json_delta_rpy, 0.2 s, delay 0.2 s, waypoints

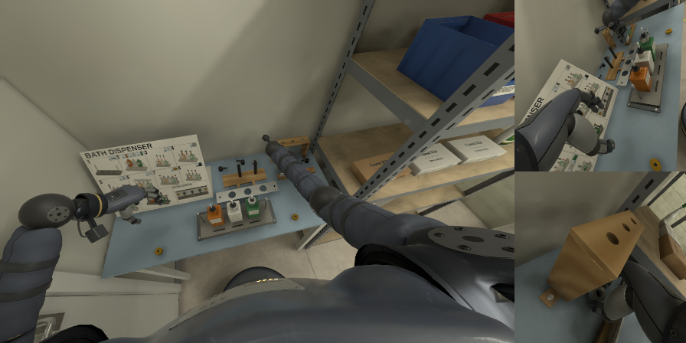R 615 -294 15, 0 0 -100, 25 -97 0, 23, tips 15 28 124, 24 66 125, 6 66 125, -10 40 60, -21 40 54. L 411 275 216, 0 0 -100, -71 71 0, 62, tips 15 -8 125, 24 -85 125, 6 -85 125, -10 -40 66, -21 -39 60. Base. Camera 120 -17 739, 56 -13 -82, -23 -97 0

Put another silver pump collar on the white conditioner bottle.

{"right": {"position": {"x": -8.0, "y": 10.8, "z": 28.6}, "rotation": {"roll": -0.1, "pitch": 0.1, "yaw": 15.3}, "grip": 0.09, "thumb": {"thumb_x": 3.9, "thumb_y": 31.6, "thumb_z": -13.0}, "index": {"index_x": -2.8, "index_y": -18.0, "index_z": -6.0}, "middle": {"middle_x": -0.7, "middle_y": -17.0, "middle_z": -7.2}, "ring": {"ring_x": 0.0, "ring_y": 1.7, "ring_z": -3.6}, "little": {"little_x": -0.2, "little_y": 1.4, "little_z": -3.2}}, "left": {"position": {"x": -0.1, "y": -0.6, "z": 0.4}, "grip": 0.65, "thumb": {"thumb_x": 0.0, "thumb_y": -0.3, "thumb_z": 0.0}, "index": {"index_x": 0.0, "index_y": -0.7, "index_z": 0.0}, "middle": {"middle_x": 0.0, "middle_y": -0.2, "middle_z": 0.0}, "ring": {"ring_x": -0.1, "ring_y": -0.1, "ring_z": -0.7}, "little": {"little_x": 0.5, "little_y": 0.0, "little_z": -0.9}}}
